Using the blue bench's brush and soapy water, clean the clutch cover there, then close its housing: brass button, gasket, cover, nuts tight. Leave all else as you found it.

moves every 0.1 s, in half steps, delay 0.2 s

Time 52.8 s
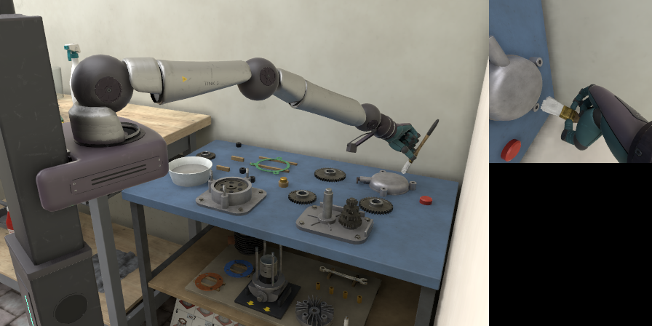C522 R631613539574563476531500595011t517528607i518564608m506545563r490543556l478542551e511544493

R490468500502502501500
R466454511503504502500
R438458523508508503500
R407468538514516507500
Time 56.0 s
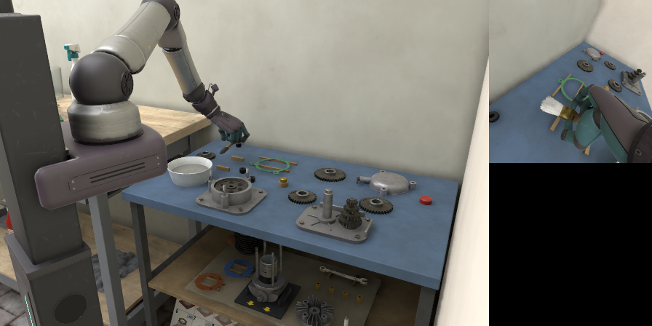C522 R493623598510596525593499464011t518528607i518564608m506545563r490543556l478542551e449508532

R499542497
R499528497
R499518497
hold
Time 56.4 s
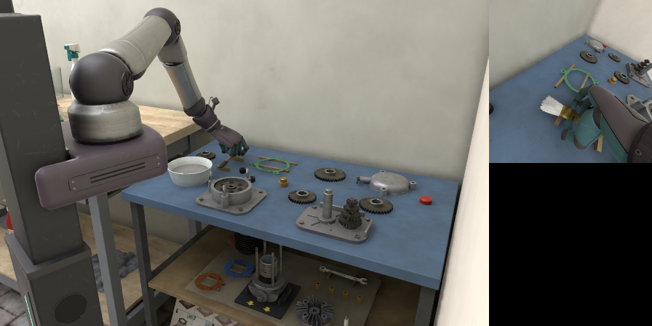C522 R493634598510596526593500463011t518528607i518564608m506545563r490543556l478542551e449517535

R499502497
hold
hold
Rt500504498i500495498
Rt501500500i500499500
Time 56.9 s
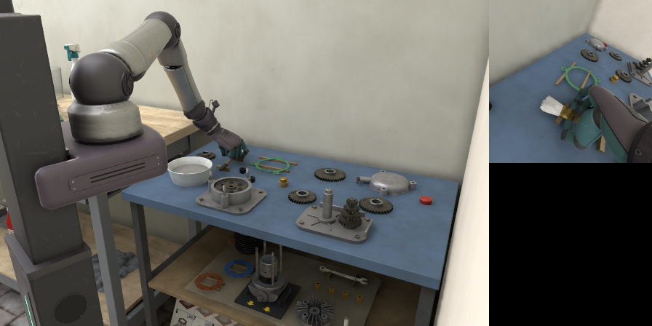C522 R493636598510596527593500463011t518528607i518564608m506545563r490543556l478542551e448520536

Rt500498500i500502500
Rt499495501i500504500
Rt498491499i499510499m500499503r500499502l500499501
Rt499492500m500499506r500500504l500498504
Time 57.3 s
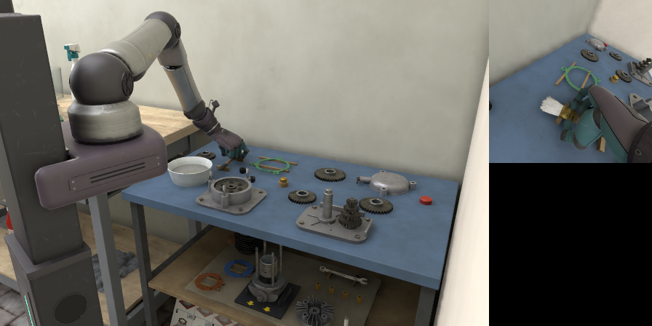C522 R493636598510596527593500463013t518527607i518565608m506545563r490543556l478542551e448520536

Rt500496499i499506500r500499504l500499503
Rt500500499i499501500m500500506r500497504l501499505
Rm500500506r500497504l501499504
Rr500498504l501499504
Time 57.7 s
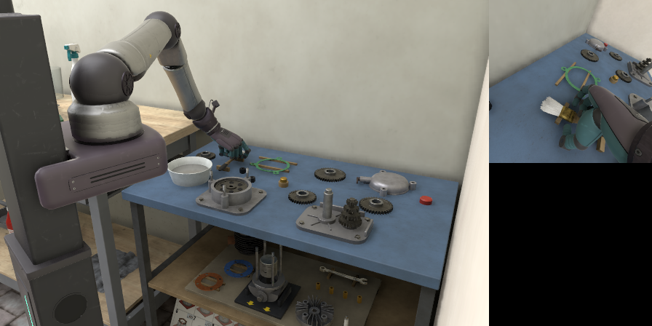C522 R493636598510596527593500463025t517519607i517574608m506544568r490542560l478540554e448519536

R499492497m500500503r500500502
R499480497r500500502l500500502
R499466497
R499452497r500500502e508466491
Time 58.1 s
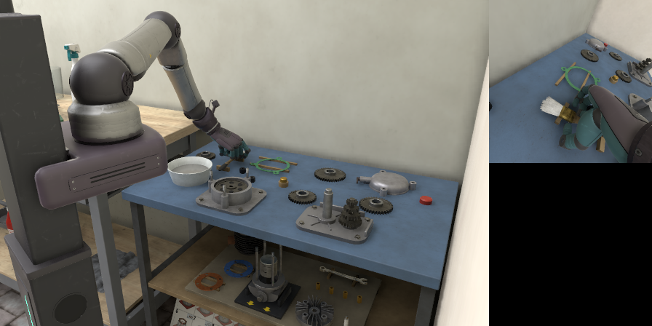C522 R493636598510596527593500463024t517520606i516574608m506544574r490539564l479539558e448519536

R501446498r500501501
R502452497
R501462498
R499476497
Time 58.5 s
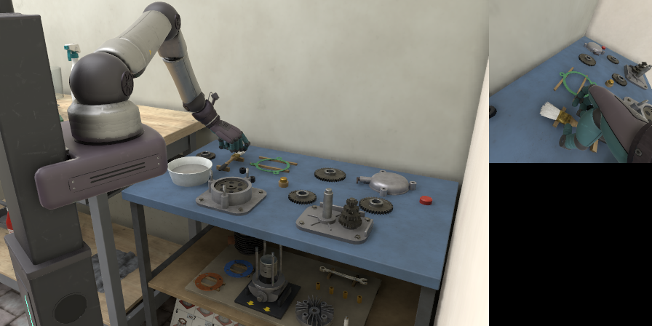C522 R493628598510596527593500463024t516520606i516574608m506544574r490540566l479539560e449514534

R499486497
hold
hold
hold
